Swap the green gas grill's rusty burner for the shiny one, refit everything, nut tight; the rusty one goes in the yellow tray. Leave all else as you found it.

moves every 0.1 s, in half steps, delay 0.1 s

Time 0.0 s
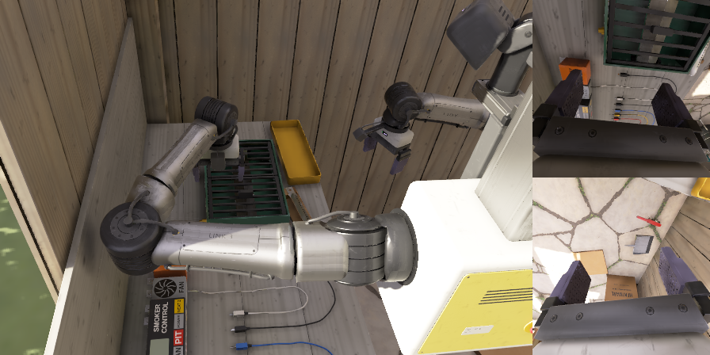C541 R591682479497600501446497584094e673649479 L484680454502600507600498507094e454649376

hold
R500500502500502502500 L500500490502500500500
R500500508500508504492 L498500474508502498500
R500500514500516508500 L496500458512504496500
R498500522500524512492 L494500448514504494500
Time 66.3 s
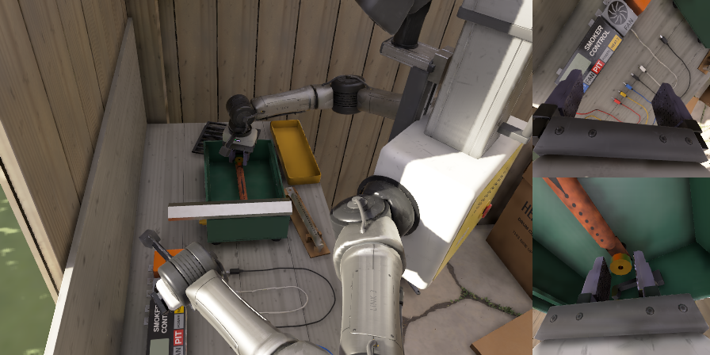C541 R494721519500600500409500542034e574668538 L474680372486589544580484557094e535620294

R500500500500610500500
R500500500500610500500
R500500500500610500500
R500500498500610500500e502518494
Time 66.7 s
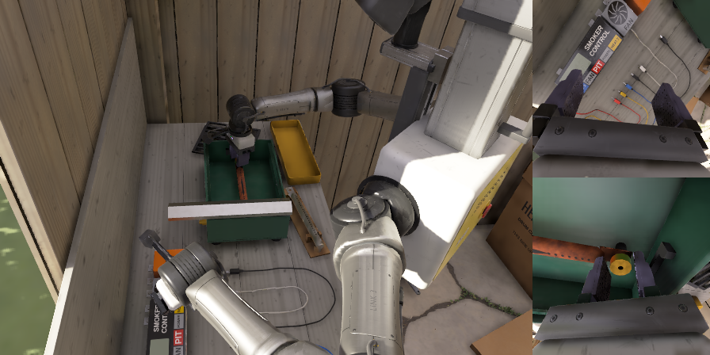C541 R494721519500600500469500595034e574671537 L474680372486589544580484557094e535620294

R500500500500610500500
R500502500500610500500
R500500500502610500500
R500500500500610500500
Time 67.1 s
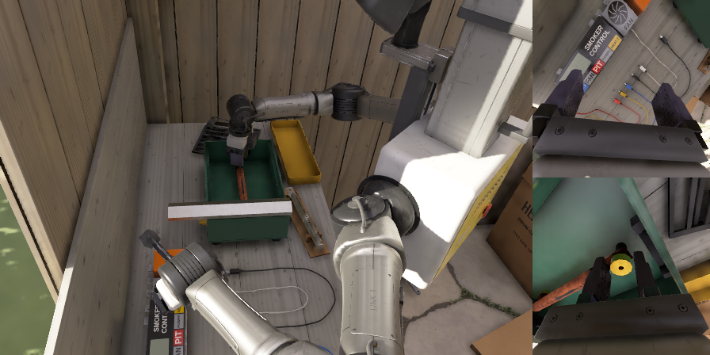C541 R494721519500600500549500587034e574675536 L474680372486589544580484557094e535619294

R500500500500610500500
R500500500500610500500
R500500500500610500500e500524488
R500502500500610500500
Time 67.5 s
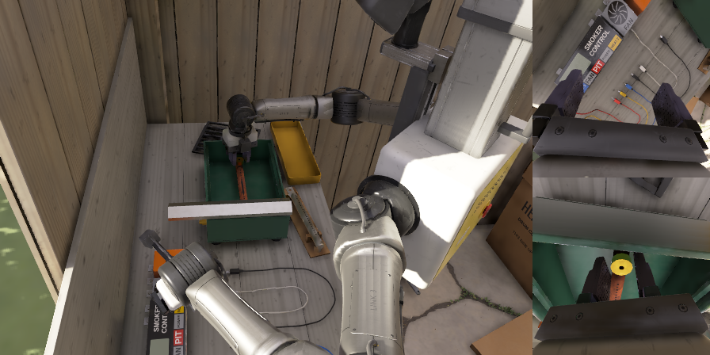C541 R494721519500600500597500522034e575679534 L474680372486589544580484557094e535619294

R500502500500610500500
R500500500500610500500
R500500500500608500500
R500500498500602500500
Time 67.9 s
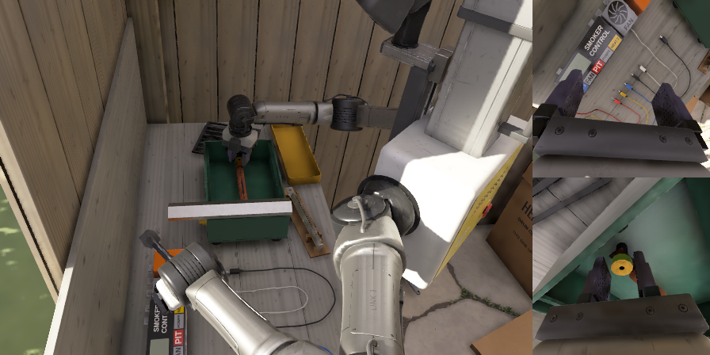C541 R494721519500600500582500443034e575683532 L474680372486589544580484557094e535619294

R500500498500564500500
R500500500500522500500
hold
R500500502500500500466
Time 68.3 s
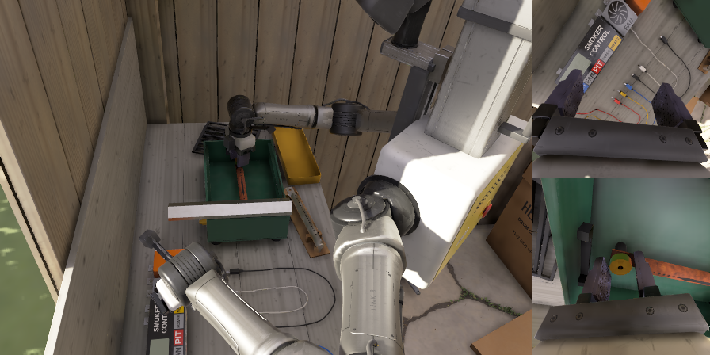C541 R494721519500600500555500416034e575685530 L474680372486589544580484557094e535619294

hold
hold
hold
R500500500500492500500
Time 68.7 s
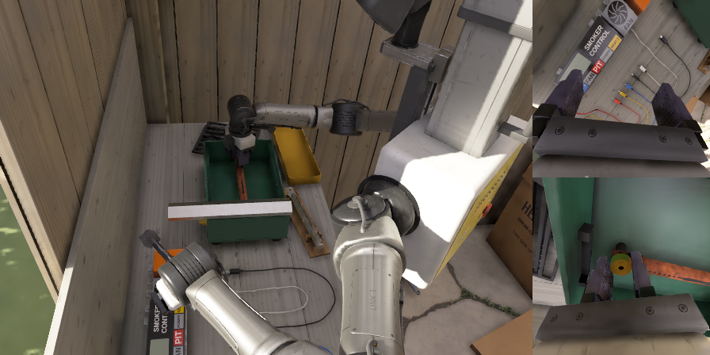C541 R494721519500600500555500416027e575685531 L474680372486589544580484557094e535619294

R500500500500454500500
R500500500500412500500
R500500500500394500500
R500500500500390500500
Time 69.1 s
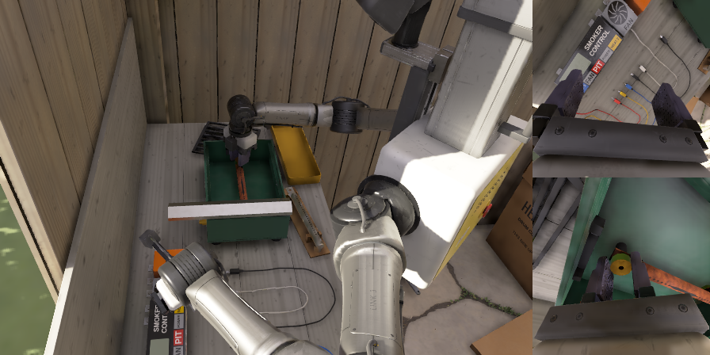C541 R494721519500600500585500448027e575682533 L474680372486589544580484557094e535619294

R500500500500390500500
R500500500500390500500
R500500500500390500500
R500500500500390500500
